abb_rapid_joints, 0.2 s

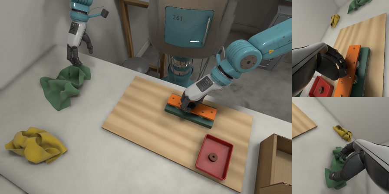R joints 97 91 -83 136 62 -75 60, 420 -373 129, -1 -2 -100, 98 -20 -1, 60, tips 15 9 125, 21 84 125, 4 84 126. L joints 122 33 -125 107 86 -30 25, 516 78 81, 0 1 -100, -62 78 0, 20, tips 16 -29 124, 24 -63 126, 6 -63 125. Torso joints 266. Base. Camera 851 29 592, -53 -19 -83, -27 96 -5
T_ROB_R: MoveAbsJ [97.4,90.9,-83.1,136.5,61.8,-74.9,60.4], vmax, fine, tool0;
T_ROB_R: g_MoveTo 60.1;
T_ROB_R: Set_thumb [15.2,9.0,124.6];
T_ROB_R: Set_index [21.2,84.0,125.2];
T_ROB_R: Set_middle [3.9,84.4,125.6];
T_ROB_L: MoveAbsJ [121.9,33.3,-124.7,106.9,86.2,-29.6,25.2], vmax, fine, tool0;
T_ROB_L: g_MoveTo 19.6;
T_ROB_L: Set_thumb [15.6,-28.6,123.8];
T_ROB_L: Set_index [24.1,-63.2,125.5];
T_ROB_L: Set_middle [6.2,-63.2,125.4];
Set_torso [265.6];
Set_base [0.0,0.0,0.0];

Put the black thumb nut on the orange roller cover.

T_ROB_R: MoveAbsJ [97.5,90.9,-83.1,136.5,61.9,-74.9,60.3], vmax, fine, tool0;
T_ROB_R: g_MoveTo 60.8;
T_ROB_R: Set_thumb [15.3,8.1,124.6];
T_ROB_R: Set_index [21.1,84.7,125.2];
T_ROB_R: Set_middle [3.9,84.6,125.6];
T_ROB_L: MoveAbsJ [112.6,36.3,-113.3,100.2,104.5,-36.9,-10.6], vmax, fine, tool0;
T_ROB_L: g_MoveTo 5.1;
T_ROB_L: Set_thumb [17.0,-43.7,119.9];
T_ROB_L: Set_index [23.1,-54.6,123.5];
T_ROB_L: Set_middle [6.0,-55.9,122.8];
Set_base [-0.2,0.1,0.0];
